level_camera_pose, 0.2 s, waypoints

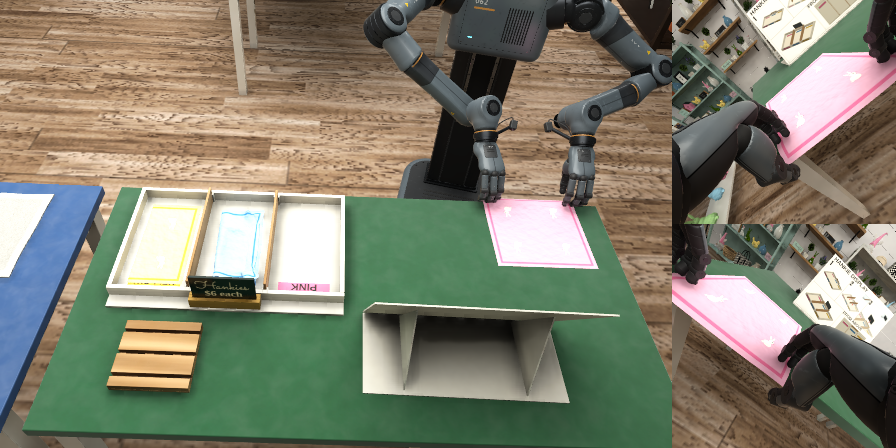R 463 1011 1050, 1 98 -21, 7 -21 -98, 43, tips 17 16 123, 26 76 125, 6 77 125, -15 77 121. L 677 1009 1043, -2 98 -20, 10 20 98, 45, tips 17 -16 124, 26 -78 125, 6 -77 125, -15 -77 121. Base. Camera 1825, 3 74 67, 100 -4 0
R616753512501598479507479402043t500500500i500500500m500500500r500500500 L669752511498598480510520598045t500500500i500500500m500500500r500500500 B500500500

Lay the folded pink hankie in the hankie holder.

R616754512502593463507463407044 L669754511497593464509536593045i500501500
